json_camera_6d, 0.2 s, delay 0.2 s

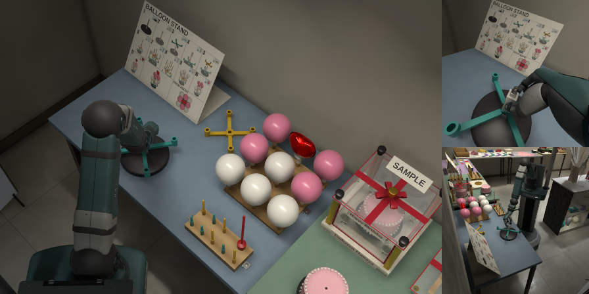R -271 -27 1836, -35 35 87, 59 -63 50, 6, tips 17 33 124, 17 64 125, 6 45 63. Base. Camera 1597, 1 -58 -82
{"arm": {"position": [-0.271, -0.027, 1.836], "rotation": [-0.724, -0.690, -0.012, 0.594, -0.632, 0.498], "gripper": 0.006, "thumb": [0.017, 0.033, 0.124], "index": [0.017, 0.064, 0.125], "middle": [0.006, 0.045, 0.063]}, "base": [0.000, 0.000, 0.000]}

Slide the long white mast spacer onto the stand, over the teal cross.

{"arm": {"position": [-0.271, -0.023, 1.841], "rotation": [-0.723, -0.690, -0.013, 0.594, -0.632, 0.498], "gripper": 0.000, "thumb": [0.017, 0.051, 0.118], "index": [0.018, 0.046, 0.118], "middle": [0.006, 0.045, 0.063]}, "base": [0.000, 0.000, 0.000]}
